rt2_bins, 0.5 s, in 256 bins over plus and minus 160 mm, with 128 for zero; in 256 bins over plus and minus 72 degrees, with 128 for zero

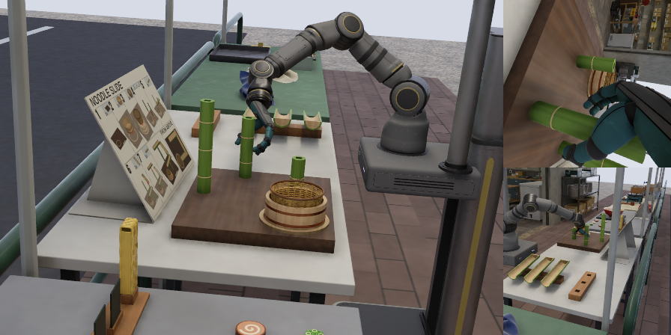R 494 319 110, 50 48 -72, -72 69 -4, 57, tips 11 4 104, 17 73 105, 3 73 105. Base. Camera 399 1877 582, 5 -95 -32, -100 -7 6

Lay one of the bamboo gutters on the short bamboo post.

0 121 121 132 128 128 128 90 129 126 129 128 130 128 128 130 129 128 128 128
